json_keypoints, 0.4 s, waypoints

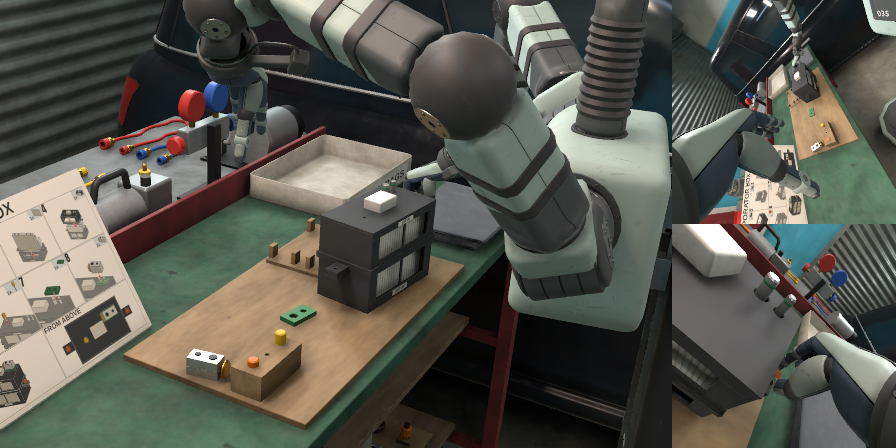R 372 -529 124, 9 9 -99, 94 -35 5, 7, tips 14 24 105, 14 49 106, 6 38 53, -8 36 47. L 443 199 493, 0 -1 -100, -17 98 -1, 81, tips 13 10 103, 18 -89 104, 3 -89 105, -11 -90 102. Camera 63 1171 859, 24 -88 -41, -96 -29 6
{"right": {"points": [361.9, -539.8, 242.9, 359.7, -524.7, 123.1, 385.1, -534.0, 124.5], "thumb": [13.5, 23.7, 104.9], "index": [14.0, 49.2, 105.8], "middle": [5.6, 37.8, 53.2], "ring": [-8.4, 36.2, 46.9]}, "left": {"points": [443.5, 200.0, 612.9, 434.5, 248.4, 492.5, 452.0, 149.4, 493.3], "thumb": [12.6, 10.3, 103.3], "index": [17.7, -89.0, 104.3], "middle": [3.4, -89.5, 105.3], "ring": [-10.6, -90.1, 102.1]}}

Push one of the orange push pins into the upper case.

{"right": {"points": [362.8, -539.8, 232.6, 363.5, -525.8, 113.0, 382.2, -532.7, 114.0], "thumb": [14.6, 33.7, 102.6], "index": [14.8, 40.0, 102.5], "middle": [5.6, 37.8, 53.1], "ring": [-8.4, 36.2, 46.8]}, "left": {"points": [443.2, 200.4, 613.0, 434.2, 248.8, 492.5, 451.7, 149.7, 493.4]}}
